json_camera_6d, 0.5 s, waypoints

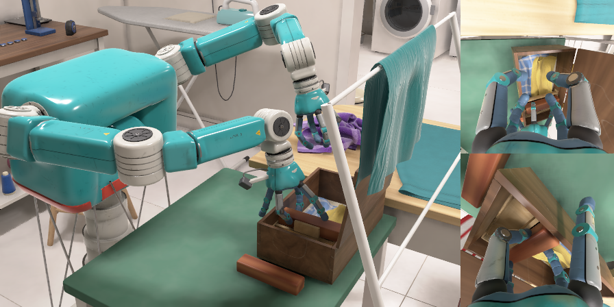R 141 138 1215, 24 93 29, 54 -37 75, 29, tips 0 -21 121, 82 0 119, 0 22 122, -76 0 122. L 221 -32 1319, 30 93 23, 94 -32 10, 44, tips 0 29 123, 29 0 123, 0 -29 123, -29 0 123. Base. Camera 737, -1 -90 -44
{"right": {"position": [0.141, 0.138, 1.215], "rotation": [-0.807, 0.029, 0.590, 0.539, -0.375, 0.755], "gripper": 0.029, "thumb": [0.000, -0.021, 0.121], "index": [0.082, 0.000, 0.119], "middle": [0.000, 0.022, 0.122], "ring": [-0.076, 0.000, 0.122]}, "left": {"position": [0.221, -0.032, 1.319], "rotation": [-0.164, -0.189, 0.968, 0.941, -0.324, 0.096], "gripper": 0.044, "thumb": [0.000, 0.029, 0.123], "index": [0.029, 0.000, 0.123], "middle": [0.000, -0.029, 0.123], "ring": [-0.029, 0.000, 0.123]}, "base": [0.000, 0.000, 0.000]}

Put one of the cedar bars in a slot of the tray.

{"right": {"position": [0.141, 0.149, 1.220], "rotation": [-0.798, 0.027, 0.602, 0.551, -0.372, 0.747], "gripper": 0.014, "thumb": [0.000, 0.009, 0.099], "index": [0.084, 0.000, 0.118], "middle": [0.000, -0.020, 0.086], "ring": [-0.076, 0.000, 0.122]}, "left": {"position": [0.221, -0.032, 1.319], "rotation": [-0.171, -0.190, 0.967, 0.939, -0.330, 0.101], "gripper": 0.044, "thumb": [0.000, 0.029, 0.123], "index": [0.029, 0.000, 0.123], "middle": [0.000, -0.029, 0.123], "ring": [-0.029, 0.000, 0.123]}, "base": [0.000, 0.000, 0.000]}
